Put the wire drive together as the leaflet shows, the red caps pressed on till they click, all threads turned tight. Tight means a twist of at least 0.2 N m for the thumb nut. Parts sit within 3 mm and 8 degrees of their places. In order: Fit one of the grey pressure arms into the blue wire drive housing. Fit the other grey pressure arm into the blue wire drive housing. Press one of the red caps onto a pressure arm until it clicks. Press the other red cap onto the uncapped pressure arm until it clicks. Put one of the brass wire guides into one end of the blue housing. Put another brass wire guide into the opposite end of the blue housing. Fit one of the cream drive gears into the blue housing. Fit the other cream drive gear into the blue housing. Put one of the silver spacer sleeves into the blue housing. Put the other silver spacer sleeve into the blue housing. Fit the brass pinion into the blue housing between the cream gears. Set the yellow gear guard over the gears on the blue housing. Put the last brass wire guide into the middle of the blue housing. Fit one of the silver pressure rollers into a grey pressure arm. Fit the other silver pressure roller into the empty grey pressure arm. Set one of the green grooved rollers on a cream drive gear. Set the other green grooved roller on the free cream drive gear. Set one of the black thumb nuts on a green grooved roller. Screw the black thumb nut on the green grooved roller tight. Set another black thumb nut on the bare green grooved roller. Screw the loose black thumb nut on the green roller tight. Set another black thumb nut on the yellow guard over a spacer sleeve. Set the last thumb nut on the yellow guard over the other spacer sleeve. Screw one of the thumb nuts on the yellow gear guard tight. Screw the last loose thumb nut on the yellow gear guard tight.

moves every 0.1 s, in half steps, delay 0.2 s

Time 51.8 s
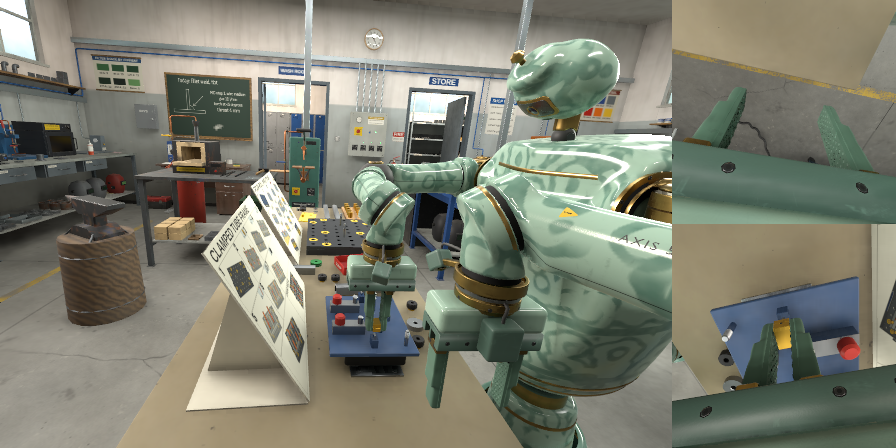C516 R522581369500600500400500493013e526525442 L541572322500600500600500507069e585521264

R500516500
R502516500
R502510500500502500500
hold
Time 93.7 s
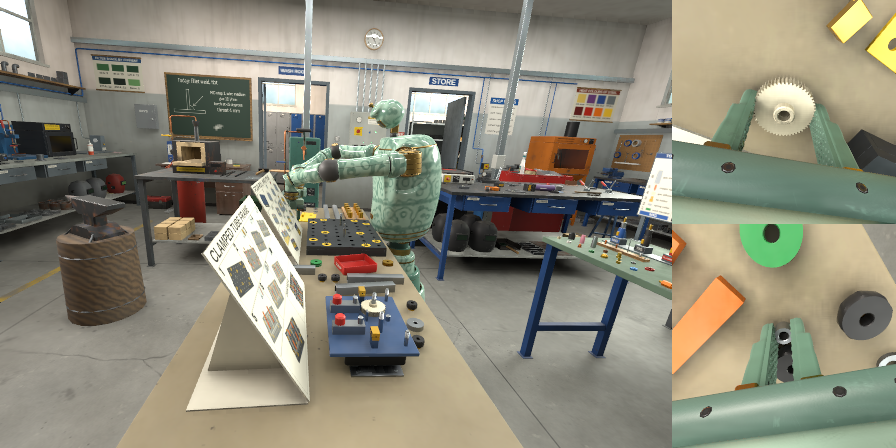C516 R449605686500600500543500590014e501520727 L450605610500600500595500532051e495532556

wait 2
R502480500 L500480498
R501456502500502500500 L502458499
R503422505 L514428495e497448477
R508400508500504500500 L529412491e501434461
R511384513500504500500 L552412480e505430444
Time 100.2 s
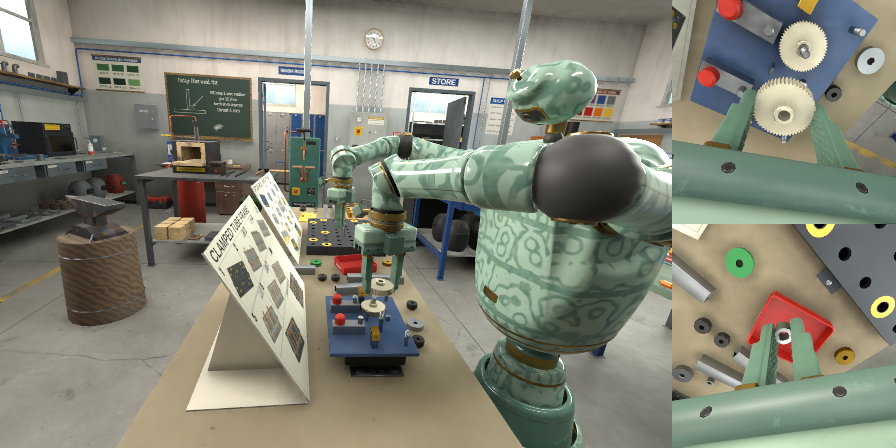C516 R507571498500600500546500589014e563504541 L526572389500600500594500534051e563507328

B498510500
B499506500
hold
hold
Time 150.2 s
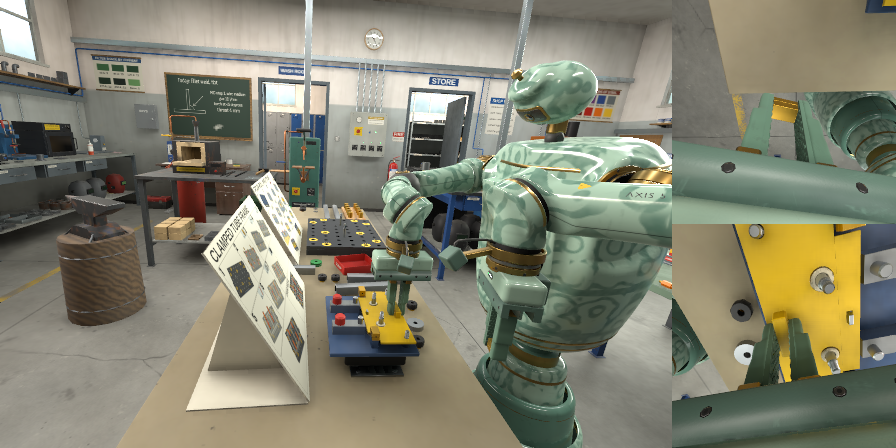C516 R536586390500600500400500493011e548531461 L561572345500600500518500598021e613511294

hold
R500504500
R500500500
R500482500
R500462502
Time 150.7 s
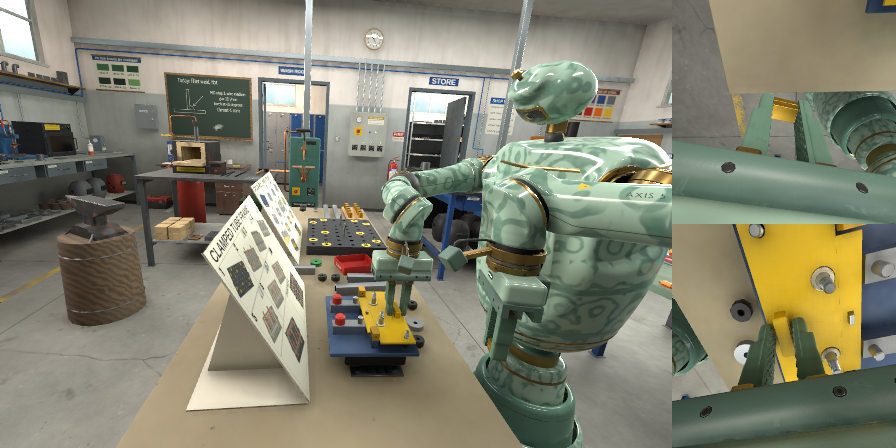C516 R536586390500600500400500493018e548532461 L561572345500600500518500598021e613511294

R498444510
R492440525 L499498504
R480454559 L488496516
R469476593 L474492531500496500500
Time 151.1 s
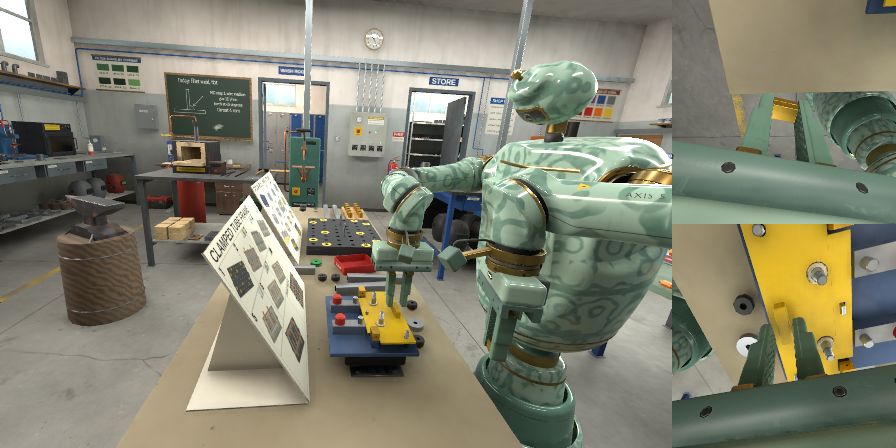C516 R535579391500600500400500493018e547528462 L561572345500600500518500598021e613511294

R462490616 L452488554500494500500
R460494624 L435482575500490500500
R457496627 L423480588500488502500
R459498626 L420480592500486502500
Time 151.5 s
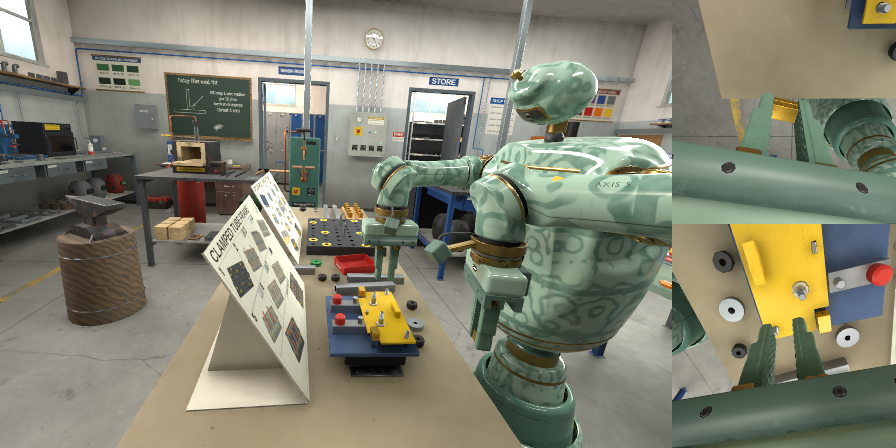C516 R530573407499600500400499493018e543524478 L555571350500600500516500599021e604507297

R460498624 L420482592501484502500
R459496626 L420486594501484502500
R460496622 L420498594501484502500
R462498614 L423514588501486502500
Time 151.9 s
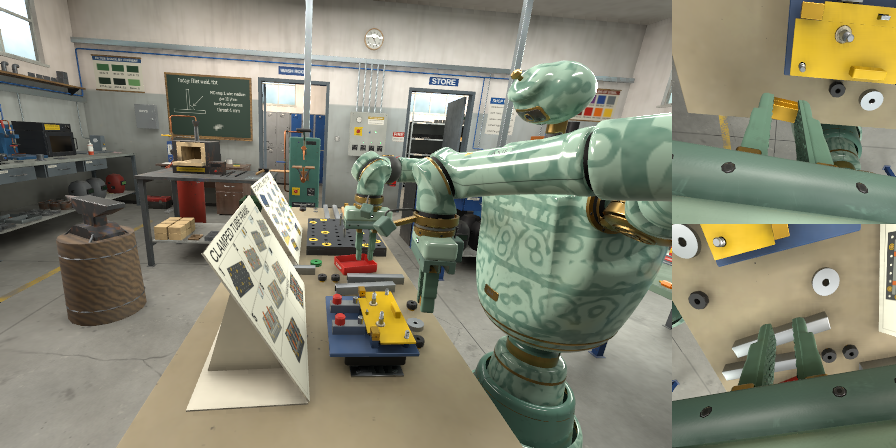C516 R522572430500600500400500493018e543523502 L541567367501600499507501600021e582498313

R470498590 L438538571501488502500
R481498563 L455558551501490502500
R491498531 L477562525
L492550508
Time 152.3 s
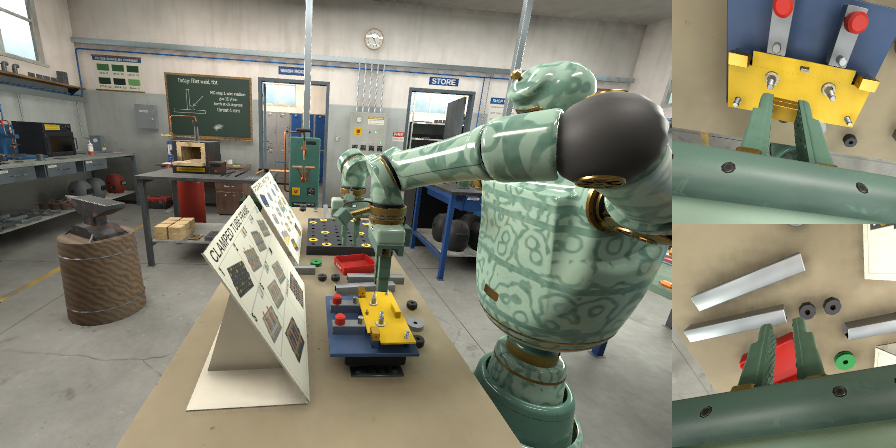C516 R513572456500600500400500493018e547521519 L524570387501600500496500600021e566498331

L500530500
L502514499
L502504499
hold
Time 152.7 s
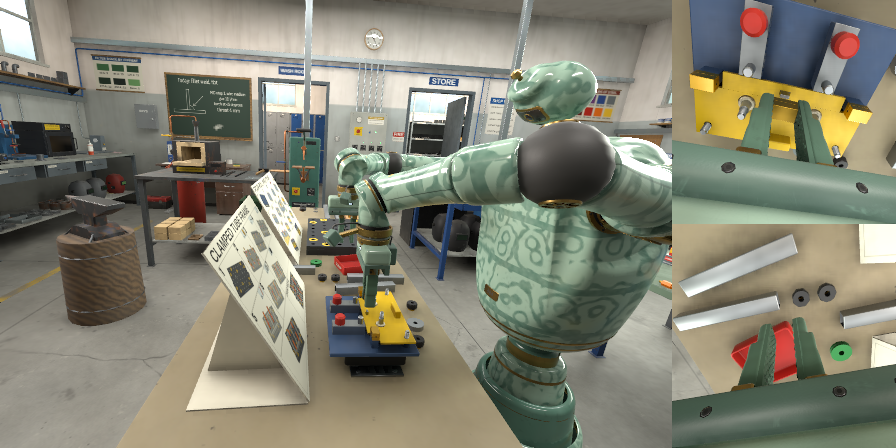C516 R511572459500600500400500493018e548521522 L521580390500600500493500600021e562505334

hold
L500506500500498500500
L500514500
L500518500
L500516500
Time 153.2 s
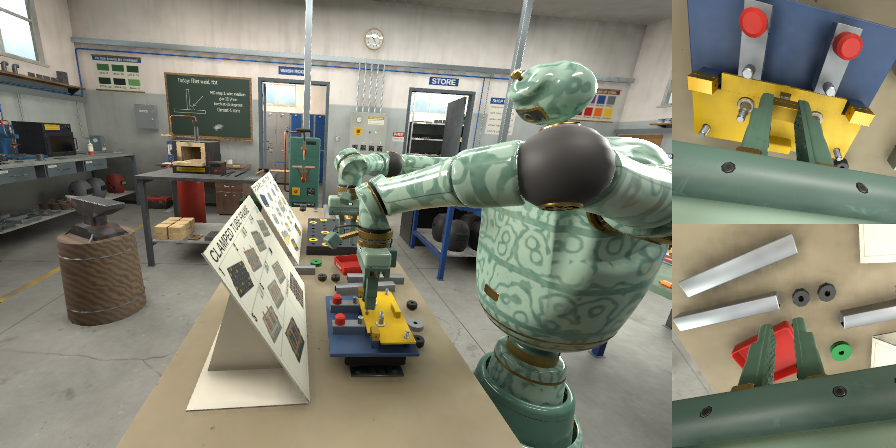C516 R511572459500600500400500493018e548521521 L521582390500600500493500600021e562505334

L502514500
L502514500
hold
hold
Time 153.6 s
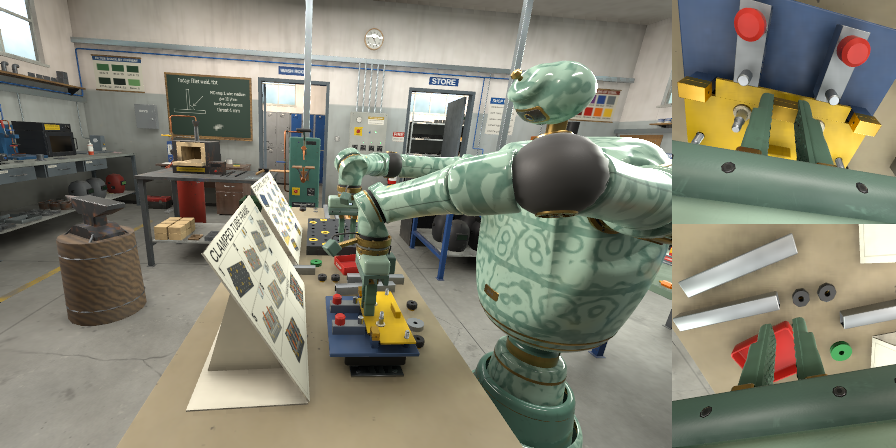C516 R511572459500600500400500493018e548521521 L520585390500600500493500600021e561507335

hold
L500500500500500500510
L500500500500500500507
hold
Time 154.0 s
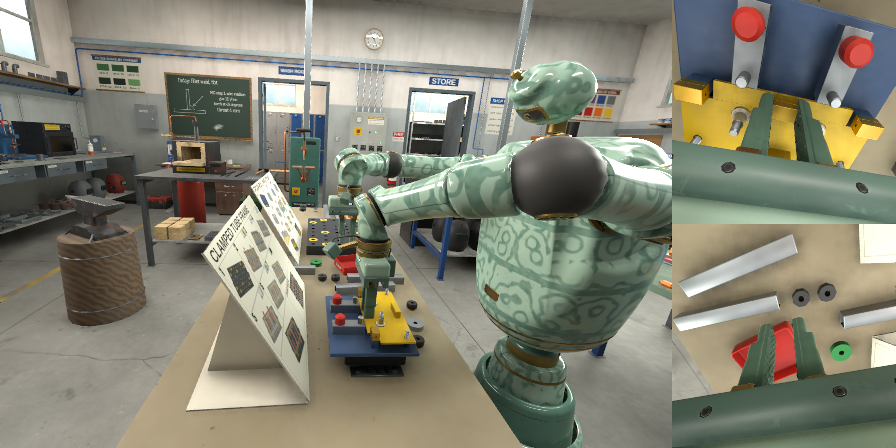C516 R511572459500600500400500493018e548521521 L520586390500600500493500600021e561508335

hold
L502488500
L502468500
L507444504500500502500
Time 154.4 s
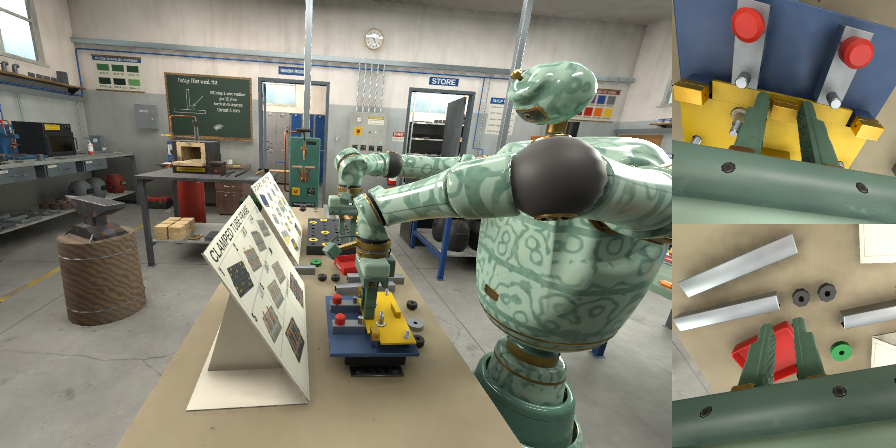C516 R511572459500600500400500493018e548521521 L520586390500600501493499600028e561508335

L518428511499500504500
L541436524498500508500
L574462543500500510500e516448504
L597494556499500514528
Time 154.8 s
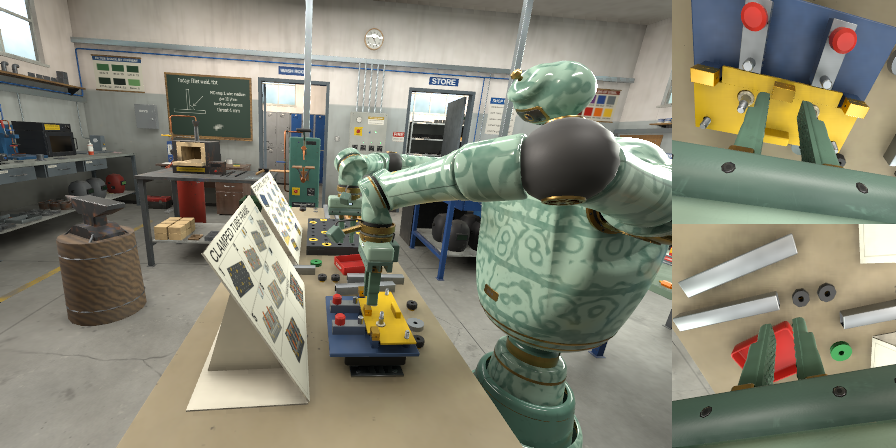C516 R511572459500600500400500493018e548521521 L521579391499600500492500600028e563502334

L607520561498502516500
L597550556500502516500
L578578545500502516500
L551584529501500513500
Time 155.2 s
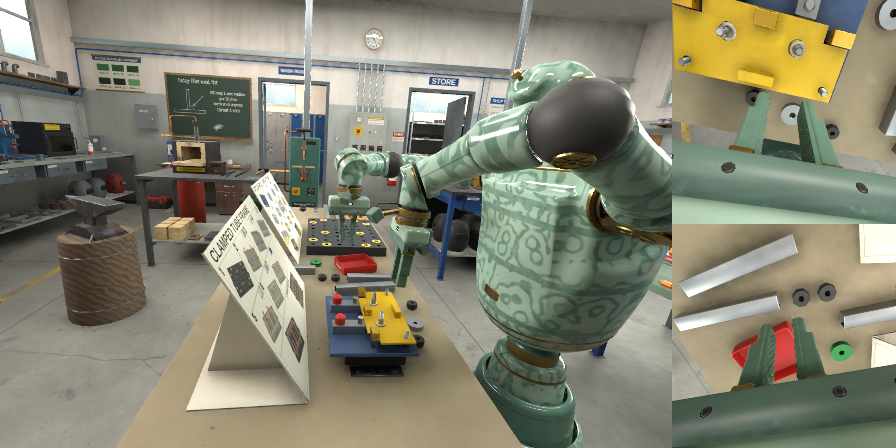C516 R511572459500600500400500493018e548521521 L540574401489599499493500600028e565493337

L527572515
L509548504
hold
L502504500
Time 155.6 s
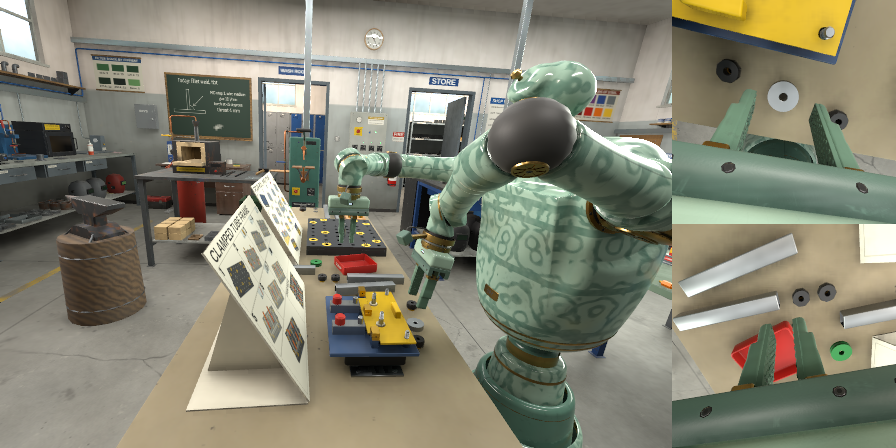C516 R511572459500600500400500493018e548521521 L551589408480598499493500600056e559498347

hold
hold
hold
hold
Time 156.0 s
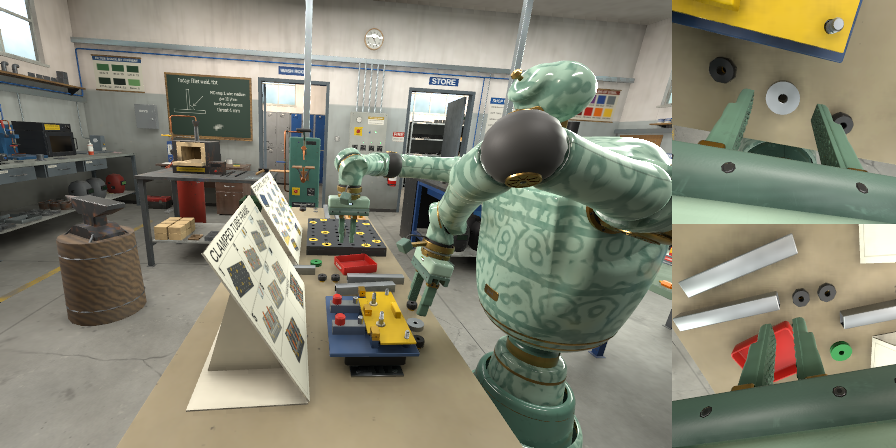C516 R511572459500600500400500493018e548521521 L552592408481598499493500600056e558500347

L500516500
L500534500
L500550500
L500554500500502502500
L502542500
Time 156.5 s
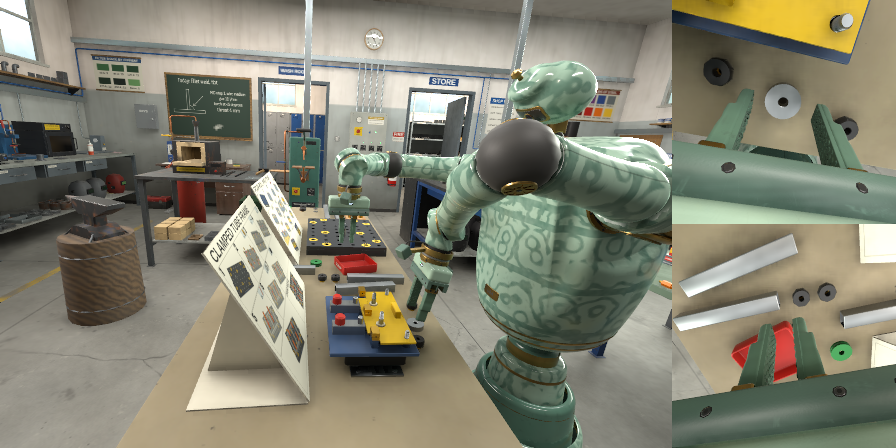C516 R511572459500600500400500493018e548521521 L552597408481598499493500600056e557503348

L502524500
L502510500
hold
hold
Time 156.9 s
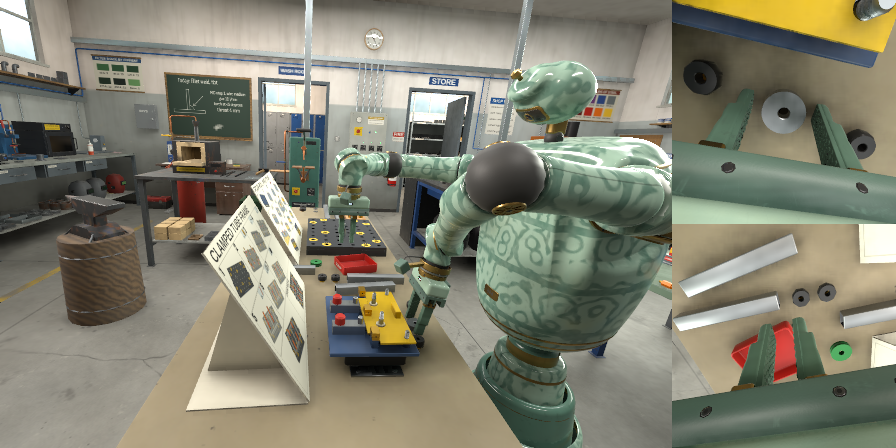C516 R511572459500600500400500493018e548521521 L551604408480598499494500600056e555510349

L500498498500500500460
L500498498500500500460
L500500500500500500460
hold
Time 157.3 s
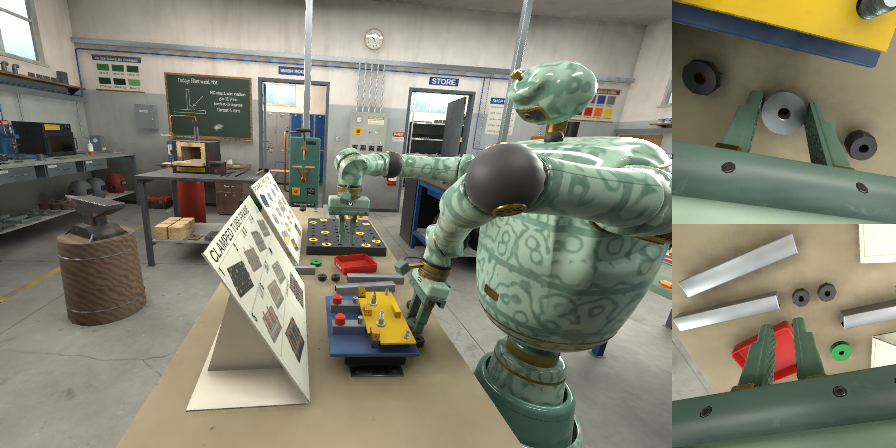C516 R511572459500600500400500493018e548521521 L551605408480598499494500600039e555511349

hold
hold
L502478500
L500454500
R502498500 L496420499
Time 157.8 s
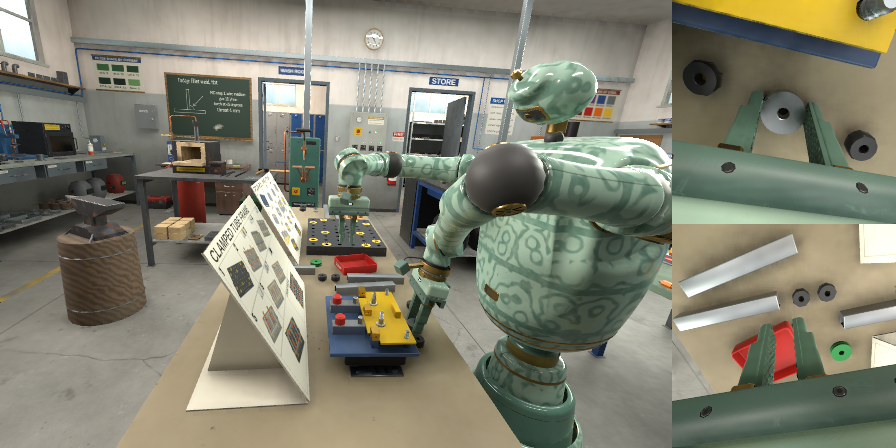C516 R511572459500600500400500493018e548521521 L551605408480598499494500600039e555511349

L490394498
L477382494e534424471
L461380491499498498500
L438398485
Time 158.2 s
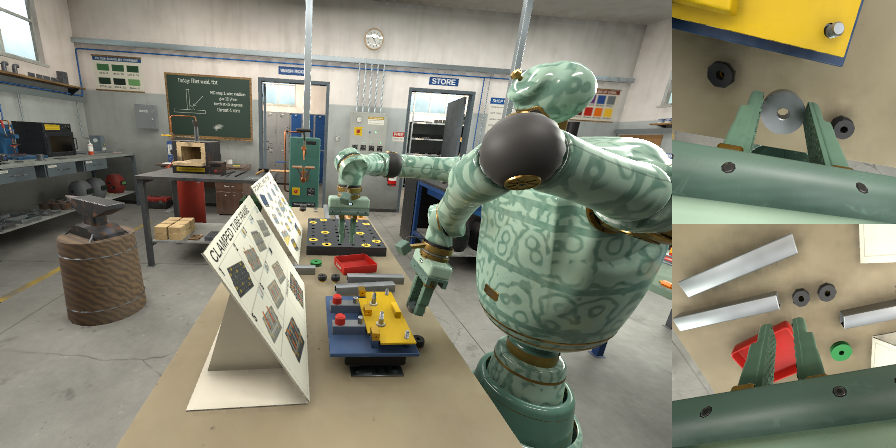C516 R511572459500600500400500493018e548521522 L550590408480598499494500600039e559499346

L412418481
L393454474
L383484472
L394518472
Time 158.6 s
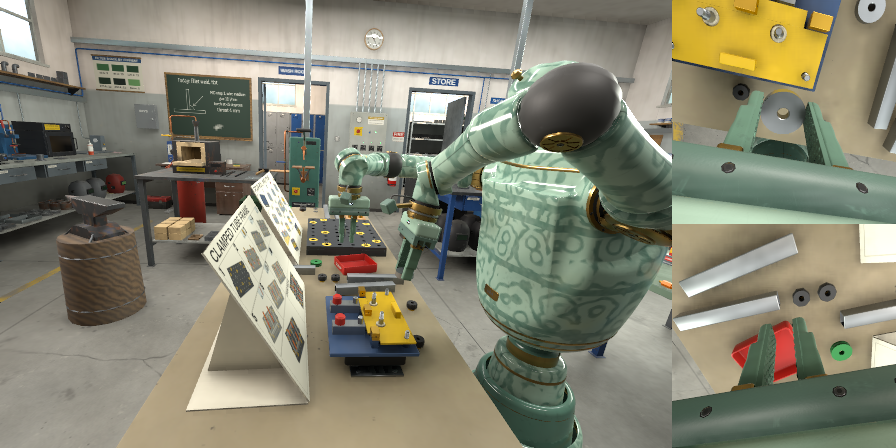C516 R511572459500600500400500493018e548521522 L541571406481598499493500600039e565489340

L414538479
L449550488
L479548495
L497532497
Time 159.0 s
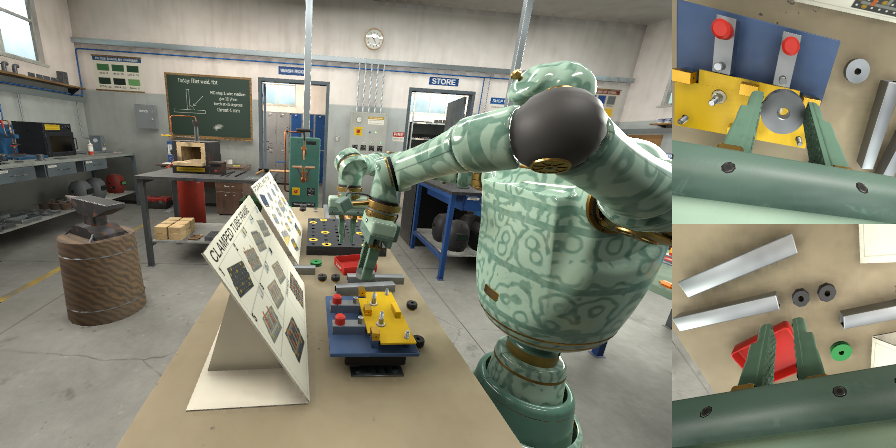C516 R511572459500600500400500493018e548521522 L516571400481598499493500600039e562496341

L502516500
hold
L502500500
hold
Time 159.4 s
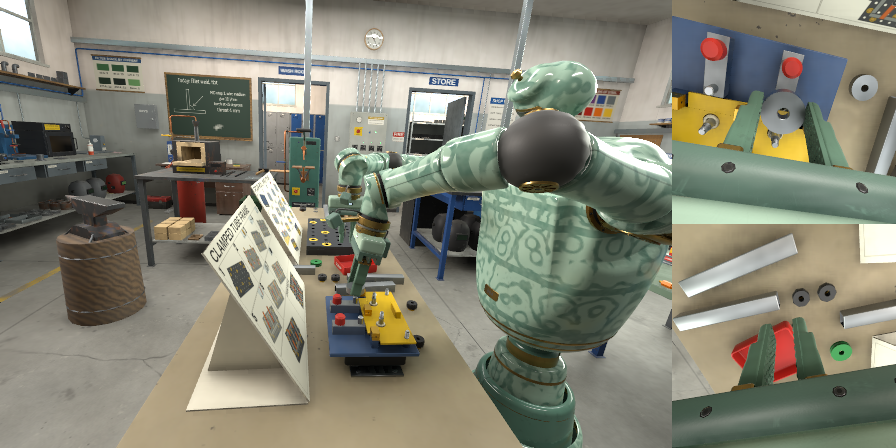C516 R511572459500600500400500493018e548521522 L513578399480598499493500600039e560501341

hold
L504502501
L504508501
L504520501
L502528500
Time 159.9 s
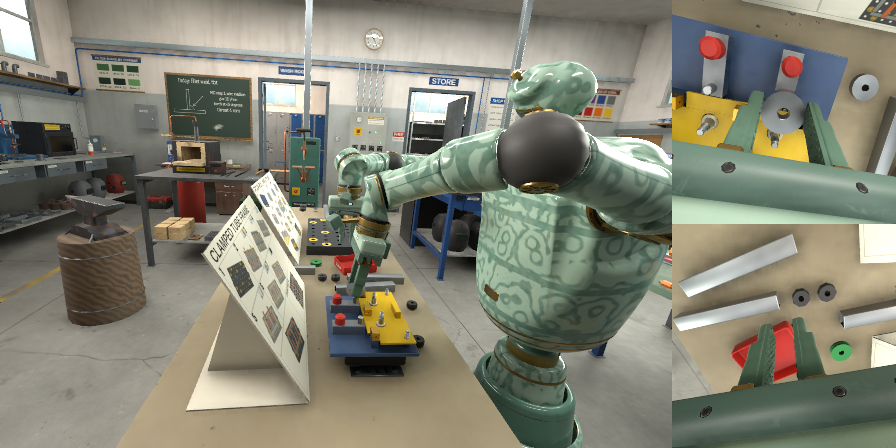C516 R511572459500600500400500493018e548521522 L514579399480598499493500600039e560501341

L502528500
L502520500
L502510500
hold
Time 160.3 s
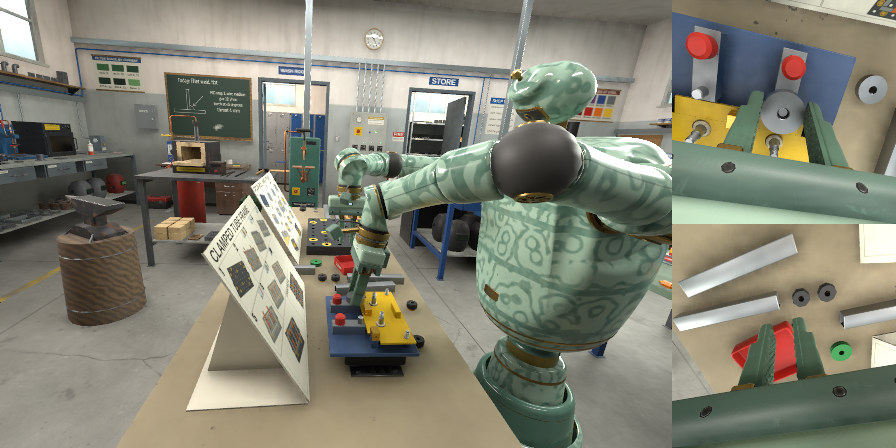C516 R511572459500600500400500493018e548521522 L514584400480598499493500600039e559504341

hold
L500500500500500500510
L500500500500500500507
hold
hold
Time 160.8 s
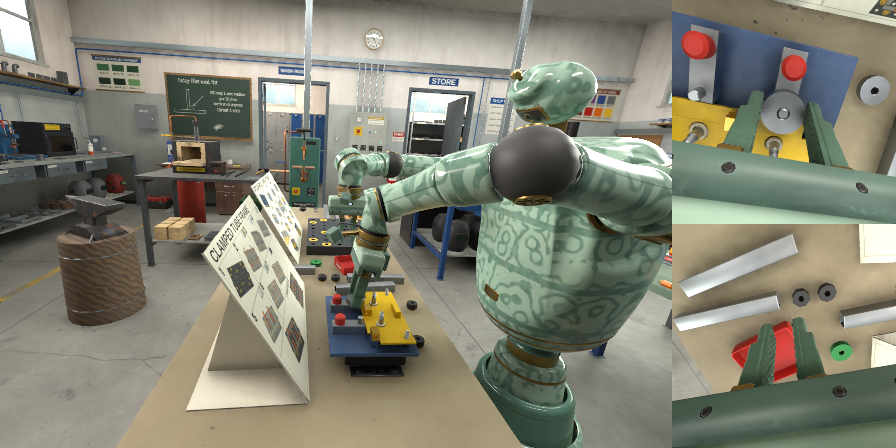C516 R511572459500600500400500493018e548521522 L514585400480598499493500600045e559505342

L502496499
L502480500
L502460499
L507444489501500496500
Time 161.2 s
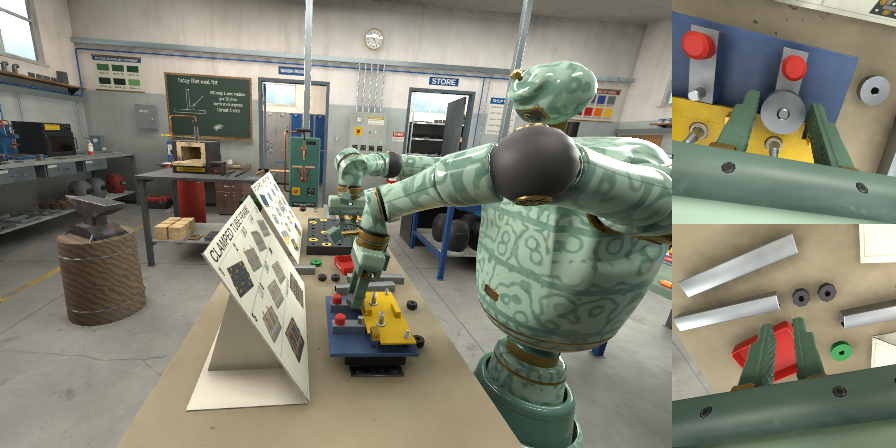C516 R511572459500600500400500493018e548521522 L514585399480598499493500600046e559505342

L517438473500500492500
L533450440501500486500
L548468411500500482500
L556488396501500478500
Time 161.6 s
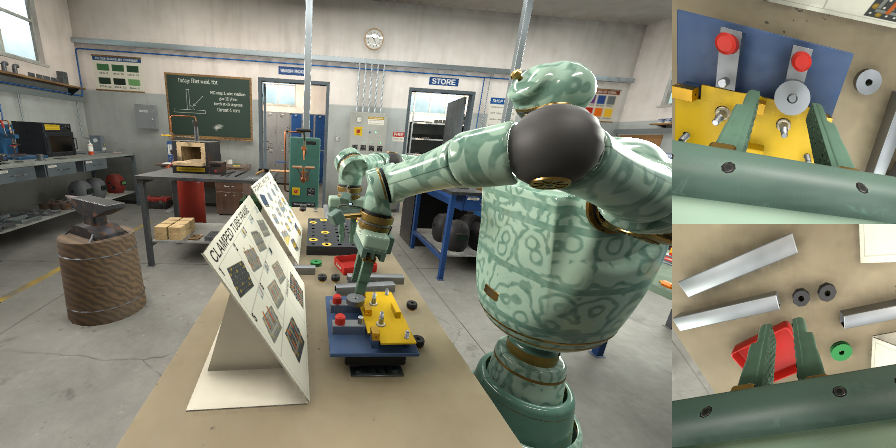C516 R511572459500600500400500493018e548521522 L516574396483599499493500600046e562500339

L557500401501500478500
L546504421500498484500
L532504446500500490500
L517502473499500494500
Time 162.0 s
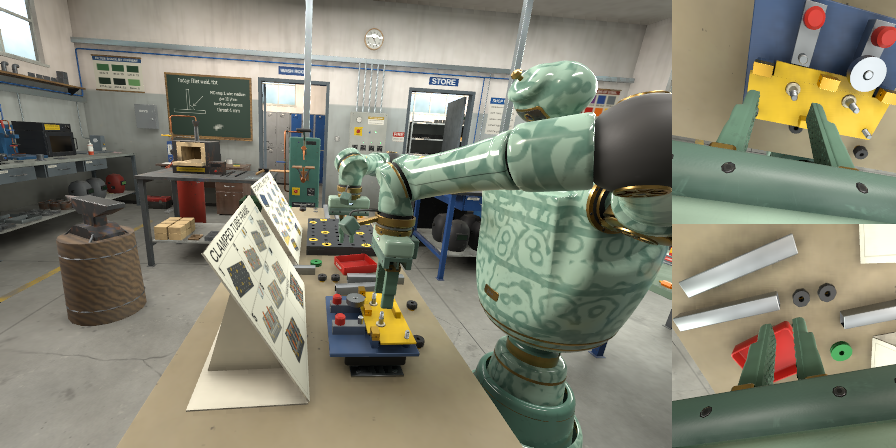C516 R511572459500600500400500493018e548521522 L527571376497600500493499600046e572498323

L507502489
hold
hold
hold
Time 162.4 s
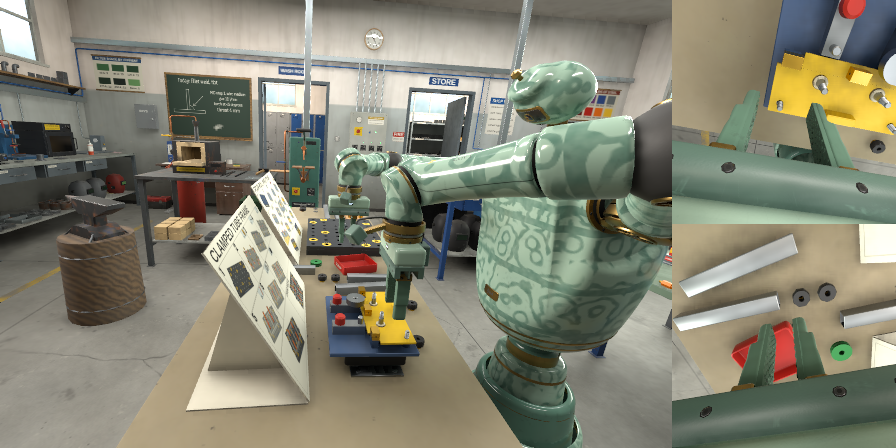C516 R511572459500600500400500493018e548521522 L529572371500600500493500600046e576499317

B501497500
B502491500
B504484500
B506477500
B508470500
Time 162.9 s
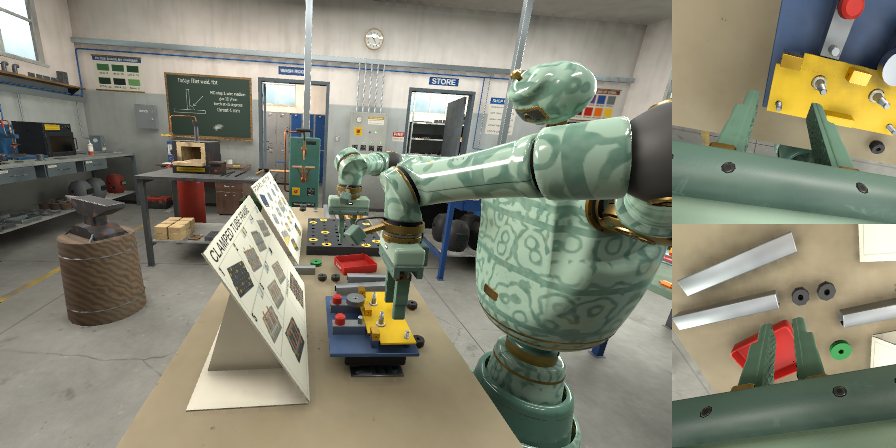C516 R511571460500600500400500493018e548521523 L529572372500600500493500600046e575499319

B510464500
B512457499
B513452499
B514447500
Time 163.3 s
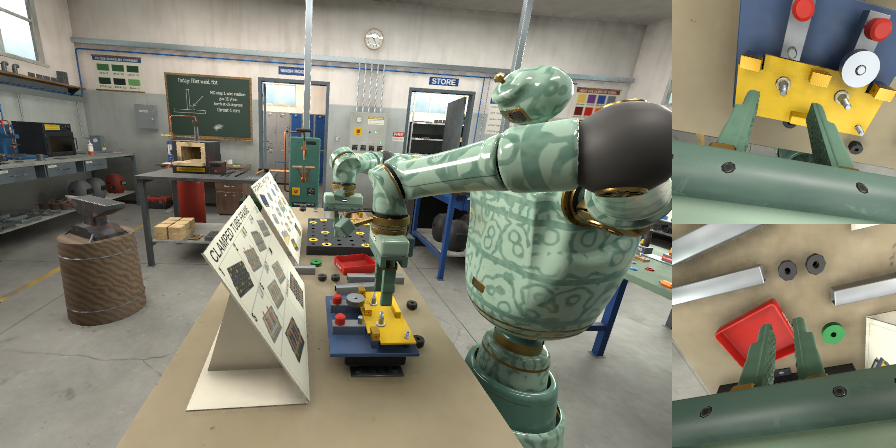C516 R507572472500600500400500493018e544521535 L525572383500600500493500600046e571499331

B515442500
B516438499
B518434499
B519431500
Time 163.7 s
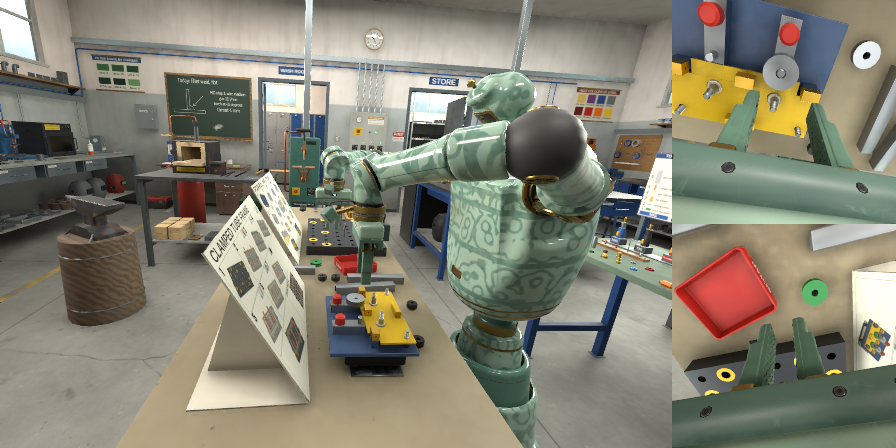C516 R499572493500600500400500493018e536521556 L517572405500600500493500600046e564499352

B519429500
B519427499
B519427499
B519427499
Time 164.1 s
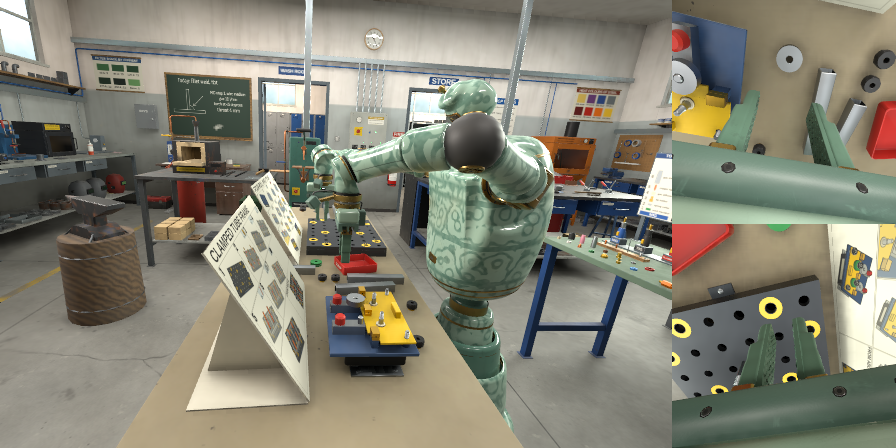C516 R491572518500600500400500493018e527521584 L508572429500600500493500600046e554499379

B520427500
B519429500
B519430500
B518431499
